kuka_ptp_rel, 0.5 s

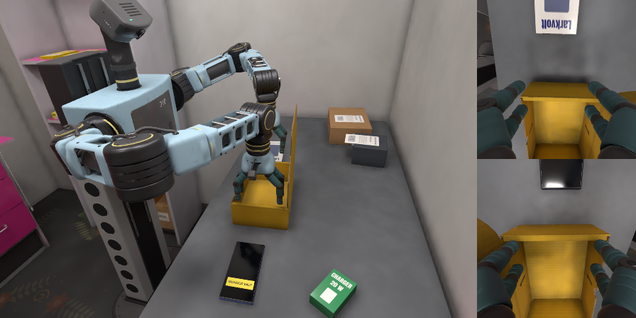R joints 103 29 -100 103 -79 84 68, 438 -67 877, -1 0 -100, -100 -6 1, 96, tips 18 -56 131, 19 56 131, -19 56 131, -19 -56 131. L joints 113 50 -106 118 103 -85 -109, 411 165 898, 1 0 -100, 100 9 1, 81, tips 19 49 131, 19 -48 131, -19 -49 131, -19 49 131. Torso joints 582. Base. Camera 593 -657 1342, -29 82 -50, 95 29 -7

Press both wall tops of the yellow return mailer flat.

R: PTP_REL {A1 -0.30, A2 0.32, A3 -0.26, A4 0.20, A5 -0.38, A6 -0.31, A7 -0.13}
L: PTP_REL {A1 0.08, A2 -0.02, A3 0.01, A4 0.07, A5 -0.14, A6 -0.05, A7 0.09}
L: GRIP(80.5)
